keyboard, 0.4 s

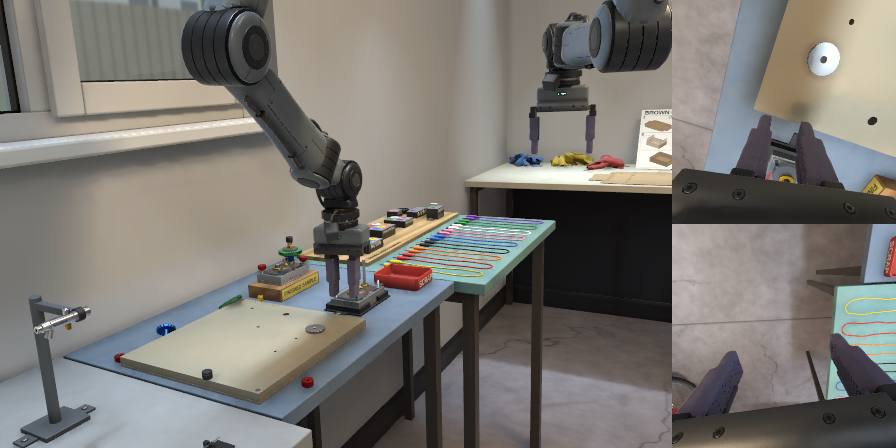R 453 140 1260, 0 100 0, -92 0 40, 94. L -5 366 1101, -1 100 0, -93 -1 36, 29. Base. Camera 1239, -1 21 98, 100 6 0

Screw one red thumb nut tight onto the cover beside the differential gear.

L> a23 f10 s92 q8
